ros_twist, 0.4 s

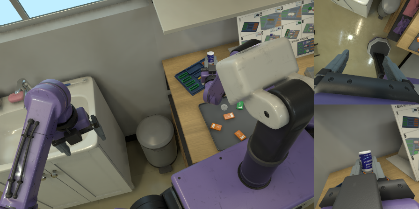R 661 -256 928, 89 -45 -3, -45 -89 0, 31. L 340 341 1205, 0 0 -100, 0 -100 0, 94. Base. Camera -71 197 1827, 56 -12 -82, -39 -91 -14

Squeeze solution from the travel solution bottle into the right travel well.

right_twist: {linear: {x: 0.000, y: 0.000, z: 0.000}, angular: {x: 0.00, y: 0.00, z: 0.00}}
right_gripper: {position: 0.001}
left_twist: {linear: {x: 0.000, y: 0.000, z: 0.000}, angular: {x: 0.00, y: 0.00, z: 0.00}}
left_gripper: {position: 0.094}
cmd_vel: {linear: {x: 0.000, y: 0.000}, angular: {z: 0.000}}
